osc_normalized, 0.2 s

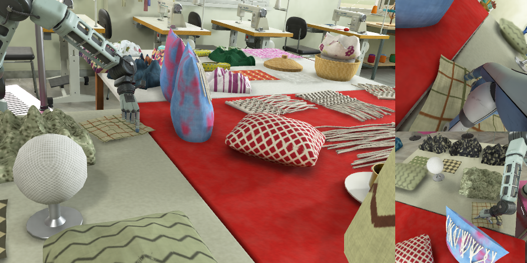R 763 291 8, 0 0 -100, 95 -30 0, 69, tips 13 -17 101, 13 94 102, 6 36 62, -8 33 55, -18 33 50. Camera 1865 -458 542, -66 65 -38, 67 73 9

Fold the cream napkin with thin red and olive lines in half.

[0.000, 0.000, 0.000, 0.000, 0.000, 0.000, -0.24, 0.000, 0.000, 0.000, -0.006, -0.010, 0.003, 0.000, 0.000, 0.000, 0.000, 0.000, 0.000, 0.000, 0.000, 0.000]
